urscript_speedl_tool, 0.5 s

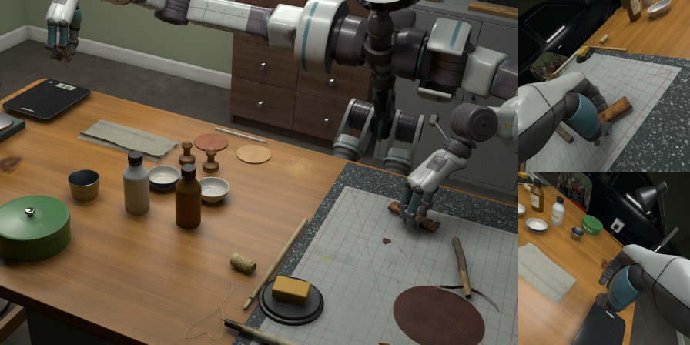R -472 719 1670, 0 100 0, -24 -1 -97, 20, tips 21 37 153, 30 78 154, 6 78 155. L 430 899 1251, 0 100 -1, 74 0 67, 27, tips 21 -35 153, 30 -82 154, 6 -83 154. Camera 1840, 3 54 84, 100 -6 0

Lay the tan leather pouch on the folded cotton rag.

speedl(in_tool([0.000, 0.000, 0.000, 0.00, 0.00, 0.00]), a=5) # right
rq_move(210) # right
set_thumb([0.000, 0.000, 0.000]) # right
set_index([0.000, 0.000, 0.000]) # right
set_middle([0.000, 0.000, 0.000]) # right
speedl(in_tool([0.004, -0.001, -0.034, 0.00, 0.00, 0.00]), a=5) # left
rq_move(230) # left
set_thumb([0.000, 0.000, 0.000]) # left
set_index([0.000, 0.000, 0.000]) # left
set_middle([-0.002, 0.001, -0.002]) # left
